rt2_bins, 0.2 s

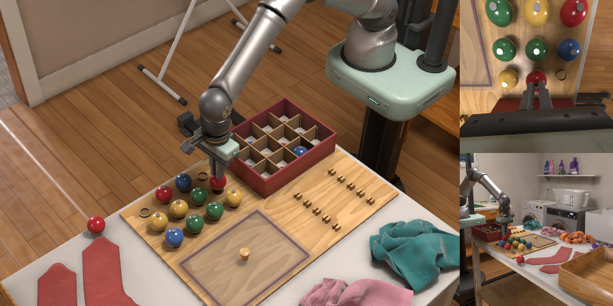R 675 58 80, 0 0 -100, 9 -100 0, 8. Base. Camera 1362 920 1275, -45 -53 -72, -76 65 -1

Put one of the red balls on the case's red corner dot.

0 123 127 154 128 128 128 255 128 128 128
